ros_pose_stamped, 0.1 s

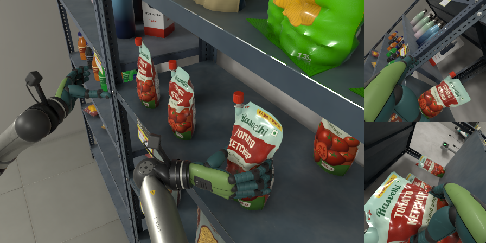R 649 79 1333, 98 7 19, 7 -100 0, 66, tips 15 -1 125, 21 81 125, 4 80 125, -12 88 122, -28 105 102. L 438 481 1357, 99 10 -5, 10 -99 2, 96, tips 15 36 106, 21 -130 107, 4 -130 108, -12 -131 104, -30 -124 85. Camera 301 -336 1800, 33 74 -59, 91 -42 -2
right_pose: {position: {x: 0.6489, y: 0.0790, z: 1.3329}, orientation: {x: -0.636, y: -0.023, z: -0.771, w: 0.027}}
right_gripper: {position: 0.0664}
right_thumb: {thumb_x: 0.0149, thumb_y: -0.0010, thumb_z: 0.1251}
right_index: {index_x: 0.0208, index_y: 0.0811, index_z: 0.1252}
right_middle: {middle_x: 0.0039, middle_y: 0.0798, middle_z: 0.1249}
right_ring: {ring_x: -0.0123, ring_y: 0.0875, ring_z: 0.1217}
right_little: {little_x: -0.0277, little_y: 0.1050, little_z: 0.1018}
left_pose: {position: {x: 0.4377, y: 0.4812, z: 1.3566}, orientation: {x: -0.723, y: -0.042, z: -0.689, w: 0.029}}
left_gripper: {position: 0.0960}
left_thumb: {thumb_x: 0.0153, thumb_y: 0.0363, thumb_z: 0.1062}
left_index: {index_x: 0.0210, index_y: -0.1296, index_z: 0.1071}
left_middle: {middle_x: 0.0036, middle_y: -0.1299, middle_z: 0.1082}
left_ring: {ring_x: -0.0122, ring_y: -0.1310, ring_z: 0.1042}
left_little: {little_x: -0.0303, little_y: -0.1240, little_z: 0.0847}

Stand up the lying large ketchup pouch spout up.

right_pose: {position: {x: 0.6490, y: 0.0797, z: 1.3328}, orientation: {x: -0.636, y: -0.021, z: -0.771, w: 0.028}}
right_gripper: {position: 0.0198}
right_thumb: {thumb_x: 0.0163, thumb_y: 0.0337, thumb_z: 0.1230}
right_index: {index_x: 0.0203, index_y: 0.0645, index_z: 0.1227}
right_middle: {middle_x: 0.0039, middle_y: 0.0697, middle_z: 0.1230}
right_ring: {ring_x: -0.0123, ring_y: 0.0836, ring_z: 0.1217}
right_little: {little_x: -0.0277, little_y: 0.1045, little_z: 0.1025}
left_pose: {position: {x: 0.4378, y: 0.4815, z: 1.3565}, orientation: {x: -0.723, y: -0.042, z: -0.689, w: 0.029}}
left_thumb: {thumb_x: 0.0154, thumb_y: 0.0363, thumb_z: 0.1062}
left_index: {index_x: 0.0209, index_y: -0.1291, index_z: 0.1076}
left_middle: {middle_x: 0.0036, middle_y: -0.1303, middle_z: 0.1088}
left_ring: {ring_x: -0.0120, ring_y: -0.1306, ring_z: 0.1047}
left_little: {little_x: -0.0307, little_y: -0.1256, little_z: 0.0836}
